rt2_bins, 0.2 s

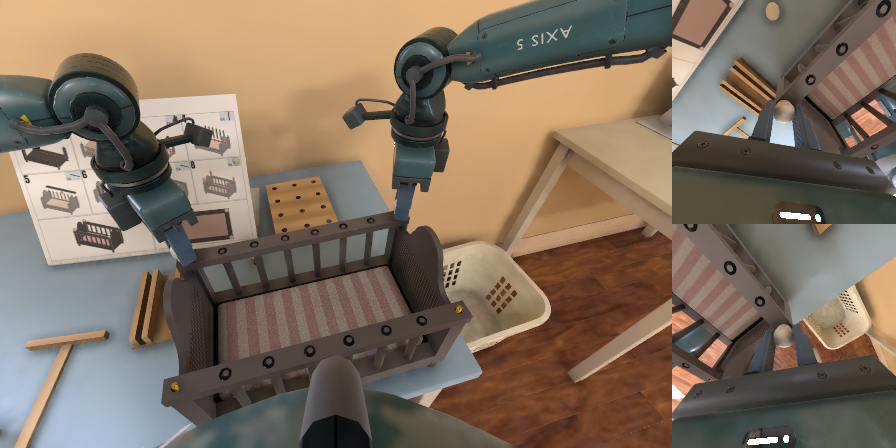R 478 -104 186, 1 -1 -100, 99 -16 1, 26. L 389 214 186, 1 0 -100, -71 -71 0, 26. Base. Head 0 45. Camera 110 0 512, 71 0 -71, 0 -100 0

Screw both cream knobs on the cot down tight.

0 128 128 128 128 129 134 161 128 128 128 128 126 132 161 128 128 128 128 128
